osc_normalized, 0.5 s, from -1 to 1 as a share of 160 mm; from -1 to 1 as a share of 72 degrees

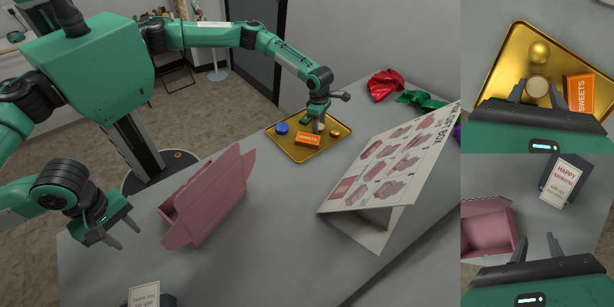R 585 -301 181, 18 0 -98, -2 -100 -1, 41. L 740 455 23, 20 0 -98, 0 -100 0, 51. Base. Camera 933 -253 695, -46 44 -77, 77 63 -9

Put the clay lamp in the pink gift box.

[0.000, 0.000, 0.000, 0.000, 0.000, 0.000, 0.26, -0.044, -0.127, 0.280, 0.000, 0.000, 0.000, 0.15, 0.000, 0.000, 0.000]
